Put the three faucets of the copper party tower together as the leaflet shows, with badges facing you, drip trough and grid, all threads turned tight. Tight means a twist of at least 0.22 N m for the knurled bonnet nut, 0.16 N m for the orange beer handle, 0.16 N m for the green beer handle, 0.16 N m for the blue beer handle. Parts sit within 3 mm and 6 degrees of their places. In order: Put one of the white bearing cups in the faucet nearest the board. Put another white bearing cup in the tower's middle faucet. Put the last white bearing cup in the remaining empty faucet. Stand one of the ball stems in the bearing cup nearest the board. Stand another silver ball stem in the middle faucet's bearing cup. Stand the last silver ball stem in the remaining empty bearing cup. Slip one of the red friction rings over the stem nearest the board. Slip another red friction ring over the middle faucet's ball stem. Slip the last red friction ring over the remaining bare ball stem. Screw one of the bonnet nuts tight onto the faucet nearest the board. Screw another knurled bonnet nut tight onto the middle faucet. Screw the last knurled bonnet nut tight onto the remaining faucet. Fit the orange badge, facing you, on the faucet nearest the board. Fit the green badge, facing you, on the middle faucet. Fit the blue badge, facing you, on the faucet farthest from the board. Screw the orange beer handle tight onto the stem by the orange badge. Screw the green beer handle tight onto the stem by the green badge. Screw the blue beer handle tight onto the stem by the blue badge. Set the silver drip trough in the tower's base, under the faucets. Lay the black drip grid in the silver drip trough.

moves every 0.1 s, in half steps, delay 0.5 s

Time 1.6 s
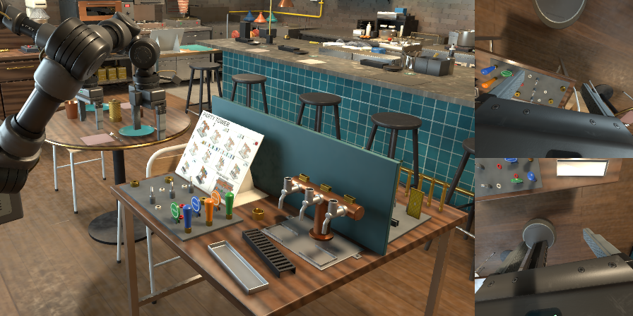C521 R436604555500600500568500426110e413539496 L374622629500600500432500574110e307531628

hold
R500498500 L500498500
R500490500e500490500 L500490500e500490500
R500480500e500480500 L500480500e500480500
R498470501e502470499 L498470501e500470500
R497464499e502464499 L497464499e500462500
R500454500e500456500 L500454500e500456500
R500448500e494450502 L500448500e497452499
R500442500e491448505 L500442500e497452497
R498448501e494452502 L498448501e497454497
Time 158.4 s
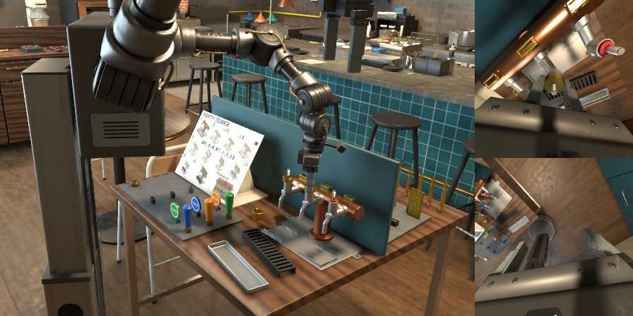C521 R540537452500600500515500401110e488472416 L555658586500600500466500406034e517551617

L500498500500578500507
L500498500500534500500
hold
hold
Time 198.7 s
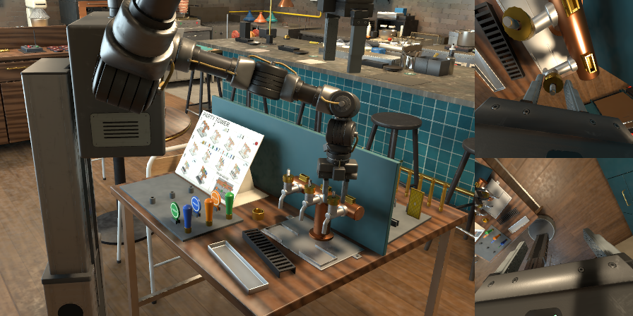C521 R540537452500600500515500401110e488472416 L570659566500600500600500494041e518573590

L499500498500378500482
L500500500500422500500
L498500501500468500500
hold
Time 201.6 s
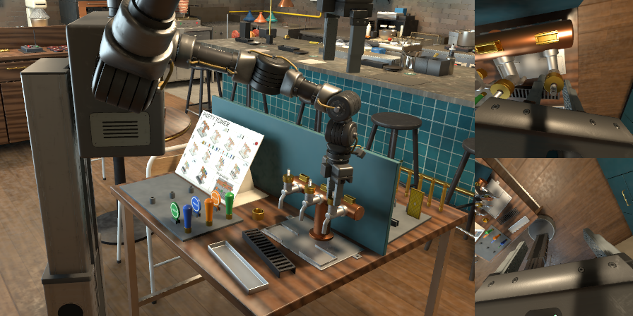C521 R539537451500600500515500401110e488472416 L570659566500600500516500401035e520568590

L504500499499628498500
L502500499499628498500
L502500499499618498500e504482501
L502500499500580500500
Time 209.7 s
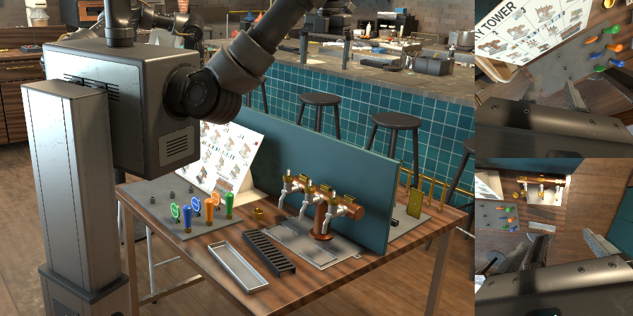C521 R552557558500600500581500441110e542491496 L457619681500600500490500400044e402534659

hold
L499502498
hold
hold
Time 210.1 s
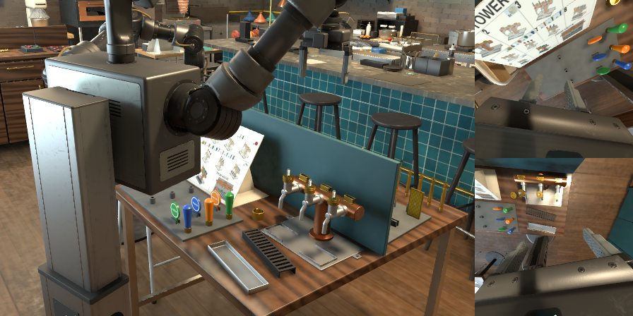C521 R552566558500600500581500441110e542500496 L457628682500600500490500400044e402543659

hold
R500502500
R501506491499504504496
R501512472499514511500e506506473
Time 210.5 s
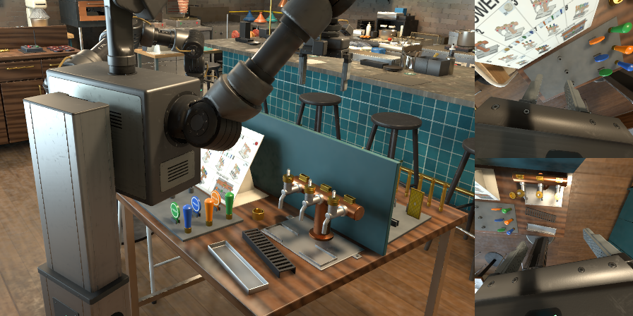C521 R552570558500600500581500441110e541505496 L457632682500600500490500400044e401547658

R503520446500526519489e506510449 L500500500
R506530422498536526500e507514426
R504540404498540532492e510522410
R501550396499536534500e516536396
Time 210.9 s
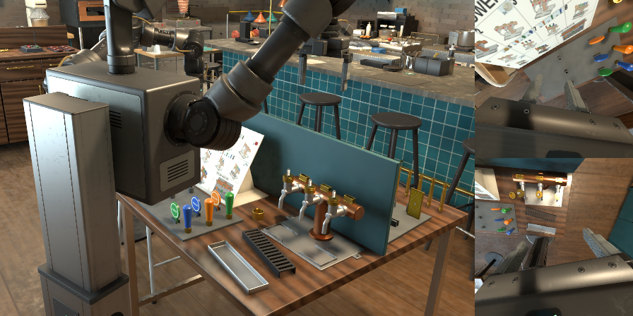C521 R552570558500600500581500441110e541505496 L457632681500600500490500400044e401547659

R495558398504522532492e523556385
R488568407513506527500e521568379
R479574425523488520494e521586381
R471578444534472512500e525608386
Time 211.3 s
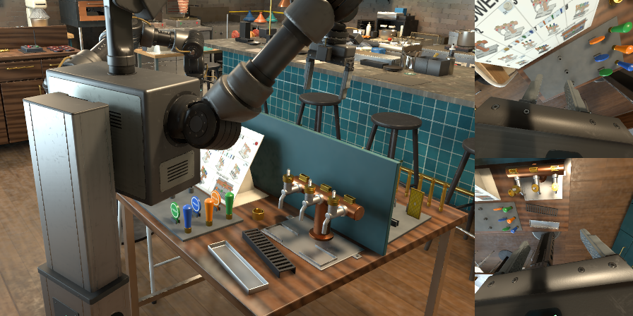C521 R553574549489599500570508429099e543507487 L456632682500600500490500400044e401548658

R467580465542460505493e525624399
R465582482548452499500e524636414
R464580499552448493494e518632433
R461576515554444490500e513616451
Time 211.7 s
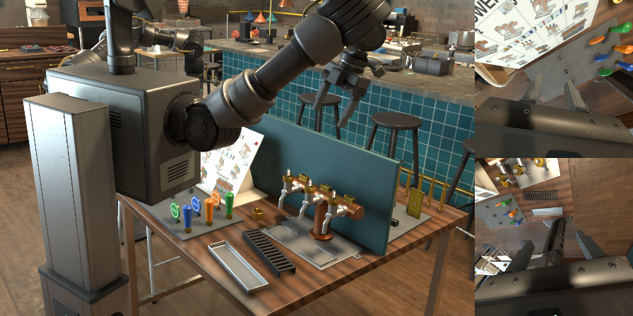C521 R552585529467594507554525419083e547517464 L457632682500600500490500400044e402548659

R457570529553444489494e506584468
R456564540550448485500
R455560549548452486493
R452556558548456486500
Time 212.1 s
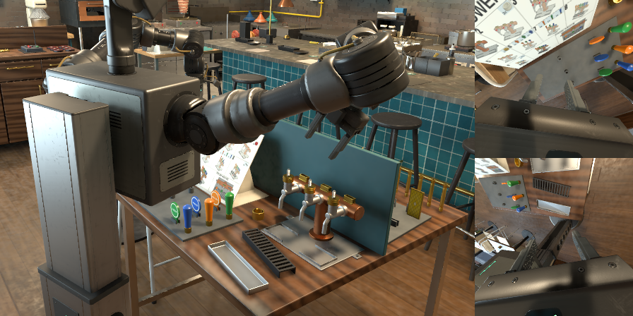C521 R546601520459588523569547445070e551541443 L457632681500600500490500400044e402548659

R449554568544458485493
R446548579539462485500
R441544589533466485491
R438540599528470484500
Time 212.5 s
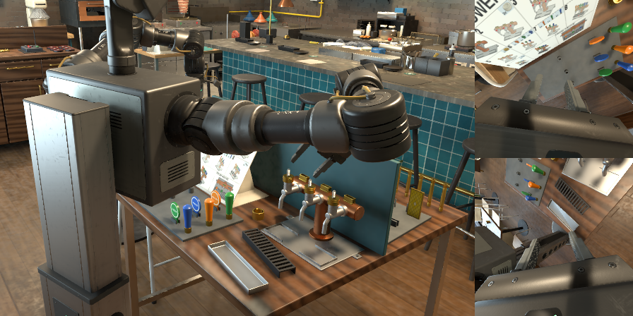C521 R538616525453580538585553494058e554560436 L457632681500600500490500400044e401548658

R434534606521474482491e553642651
R432530611513478481500e543624684
R431526614506482479494e531584707
R431526614501484478500e520536704
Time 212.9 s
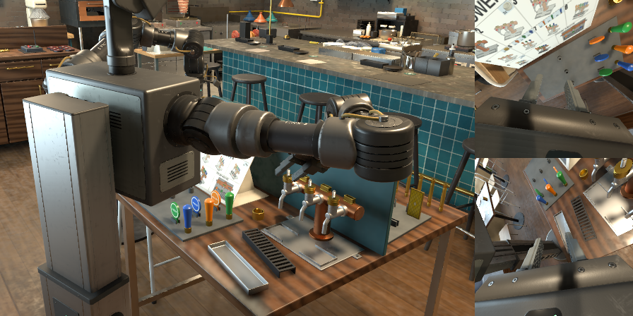C521 R528627539448572546585539535044e561573443 L456632681500600500490500400044e401548658

R433526615497486478500e509484704
R434528613492490475500e495450704
R438530611489492474500e476430698
R440534611485494473500e455414692
